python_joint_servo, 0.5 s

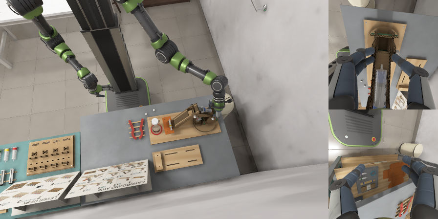R joints -34 -24 103 -9 -85 -66, 235 -56 834, -13 48 -87, -15 86 49, 84, tips 0 -51 146, 12 50 147, -12 50 147. L joints 44 35 61 28 -67 132, 570 634 1002, -1 0 -100, 100 1 -1, 38, tips 0 28 145, 12 -27 147, -12 -27 147. Torso joints 780. Base. Camera 936 276 2096, -36 5 -93, 17 99 -1
right.servo_j([-0.602, -0.426, 1.805, -0.152, -1.486, -1.147])
right.gripper.move(0.084)
right.move_thumb(0.000, -0.051, 0.146)
right.move_index(0.012, 0.050, 0.147)
right.move_middle(-0.012, 0.050, 0.147)
left.servo_j([0.775, 0.602, 1.057, 0.497, -1.170, 2.297])
left.gripper.move(0.038)
left.move_thumb(0.000, 0.028, 0.145)
left.move_index(0.012, -0.027, 0.147)
left.move_middle(-0.012, -0.027, 0.147)
torso.move(0.780)
base.move(0.000, 0.000, 0.000)

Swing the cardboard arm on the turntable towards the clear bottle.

right.servo_j([-0.602, -0.424, 1.804, -0.152, -1.488, -1.147])
right.move_thumb(0.000, -0.052, 0.145)
left.servo_j([0.786, 0.581, 1.074, 0.532, -1.150, 2.272])
left.move_thumb(0.000, 0.027, 0.145)
left.move_index(0.012, -0.028, 0.148)
